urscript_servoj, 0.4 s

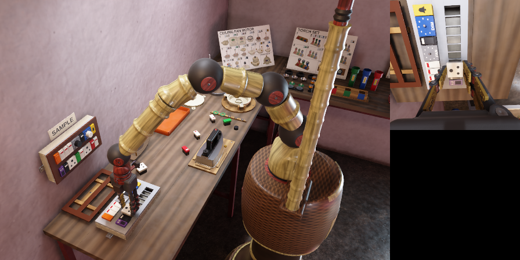R joints -34 34 28 76 0 41 -56, 569 370 83, 0 0 -100, -100 0 0, 43. Torso joints 262. Base. Camera -47 1026 1122, 35 -72 -61, -90 -44 0
servoj([-0.6000, 0.5870, 0.4972, 1.3313, -0.0004, 0.7182, -0.9726])
rq_move(172)
set_torso([0.262])
set_base([0.000, 0.000, 0.0000])

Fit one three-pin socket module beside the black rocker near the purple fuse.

servoj([-0.6002, 0.6208, 0.5069, 1.3150, -0.0006, 0.6920, -0.9723])
rq_move(192)
set_base([0.000, 0.000, 0.0001])
